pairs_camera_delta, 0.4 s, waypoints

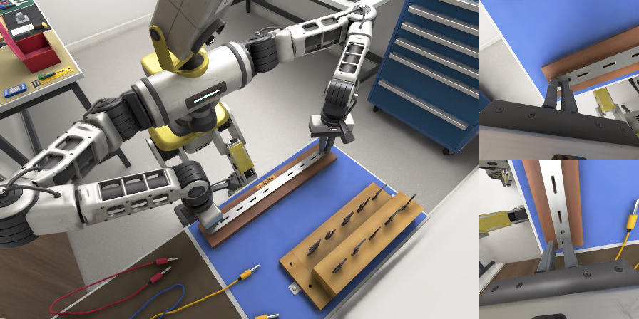R -82 167 710, 7 61 79, 62 59 -51, 16. L 263 -37 837, 8 61 79, -100 5 6, 9. Base. Camera 1439, -7 -60 -79

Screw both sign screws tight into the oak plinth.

R: position x=+0 y=+4 z=+3 rotation rx=+0.1 ry=+0.0 rz=+0.0 grip=-16 | L: position x=+0 y=+2 z=+4 rotation rx=+0.5 ry=-0.6 rz=+0.1 grip=-9 | base forward=+0 left=+0 turn_left=+0.0
